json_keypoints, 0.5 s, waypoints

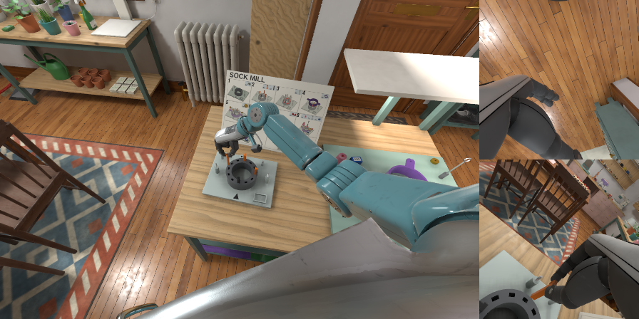R 529 -142 926, 2 3 -100, 55 83 3, 1, tips 15 35 124, 16 57 126, 7 45 63. L -258 381 718, -95 20 -25, -27 -9 96, 96, tips 15 12 123, 21 -106 124, 4 -106 125. Base. Head -21 54. Camera 96 -26 1505, 55 -21 -81, -36 -93 0
{"right": {"points": [526.8, -145.6, 1045.6, 522.9, -150.5, 925.3, 534.5, -133.2, 926.1], "thumb": [15.0, 35.2, 124.2], "index": [15.8, 57.2, 125.7], "middle": [6.8, 44.8, 63.1]}, "left": {"points": [-144.6, 356.8, 747.4, -273.9, 375.9, 773.6, -242.8, 386.5, 662.3], "thumb": [15.2, 12.0, 123.1], "index": [21.2, -105.7, 124.2], "middle": [4.1, -106.2, 125.3]}, "base": [0.0, 0.0, 0.000], "head": [-0.364, 0.942]}

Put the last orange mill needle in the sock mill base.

{"right": {"points": [525.7, -146.0, 1030.0, 522.6, -151.3, 909.7, 534.0, -134.0, 910.4], "thumb": [16.4, 48.8, 119.5], "index": [17.9, 43.3, 120.7]}, "left": {"points": [-144.4, 356.6, 747.0, -273.6, 375.8, 773.8, -242.9, 386.8, 662.4]}, "base": [-0.3, -0.3, 0.000]}
